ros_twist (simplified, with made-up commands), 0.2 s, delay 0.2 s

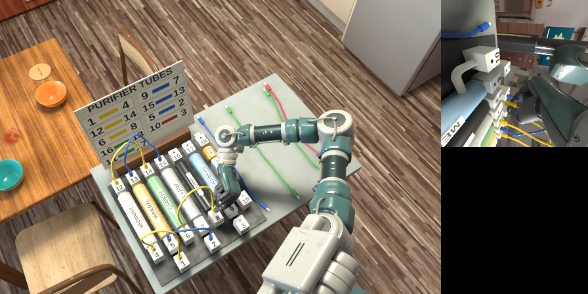R 386 -214 899, 26 77 -59, -95 32 -1, 0, tips 17 37 124, 16 59 125, 7 45 62, -10 43 56, -22 42 51. Base. Camera 132 190 2092, 25 -43 -87, -87 -49 -1

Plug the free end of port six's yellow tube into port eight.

twist: {linear: {x: -0.001, y: -0.001, z: -0.002}, angular: {x: -0.07, y: -0.09, z: 0.00}}
gripper: {position: 0.000}
thumb: {thumb_x: 0.000, thumb_y: 0.000, thumb_z: 0.000}
index: {index_x: 0.000, index_y: 0.000, index_z: 0.000}
middle: {middle_x: 0.000, middle_y: 0.000, middle_z: 0.000}
ring: {ring_x: 0.000, ring_y: 0.000, ring_z: 0.000}
little: {little_x: 0.000, little_y: 0.000, little_z: 0.000}
cmd_vel: {linear: {x: 0.000, y: 0.000}, angular: {z: 0.00}}
